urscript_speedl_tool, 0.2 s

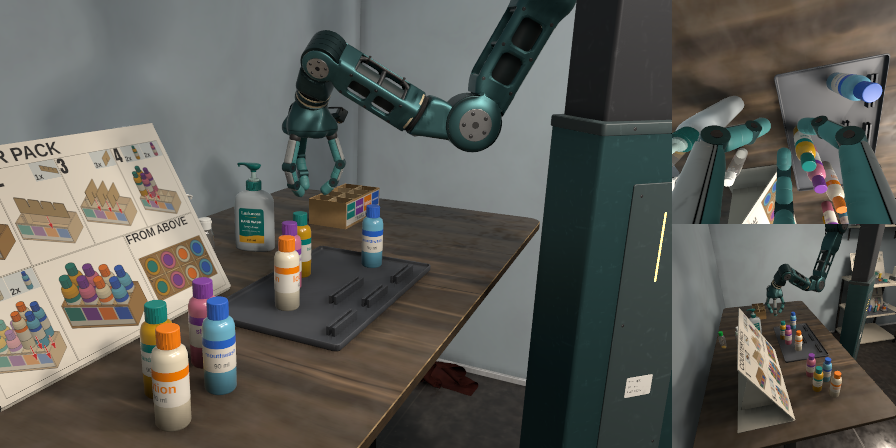R -45 253 1143, 0 100 1, 38 1 -93, 38, tips 0 -27 153, 24 14 152, -24 14 152. Base. Camera 398, 0 27 96, 100 -1 0

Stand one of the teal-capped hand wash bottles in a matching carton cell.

speedl(in_tool([-0.109, 0.180, -0.031, -0.01, 0.00, -0.53]), a=5)
rq_move(189)
set_thumb([0.000, 0.000, 0.000])
set_index([0.000, 0.000, 0.000])
set_middle([0.000, 0.000, 0.000])
set_base([0.000, 0.000, 0.00])
